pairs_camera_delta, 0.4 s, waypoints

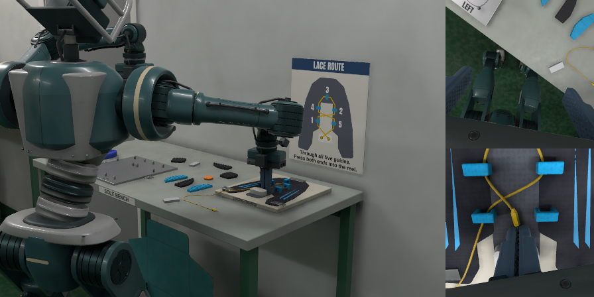R 134 122 1684, 0 97 22, 85 12 -51, 2. L -268 -142 1680, 0 97 23, 94 8 -34, 110. Base. Camera 544, 0 -97 -23

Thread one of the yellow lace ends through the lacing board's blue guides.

R: position x=+1 y=+1 z=+1 rotation rx=+0.4 ry=-0.1 rz=-0.3 grip=+12 | L: position x=+0 y=+0 z=+0 | base forward=+0 left=+0 turn_left=+0.0
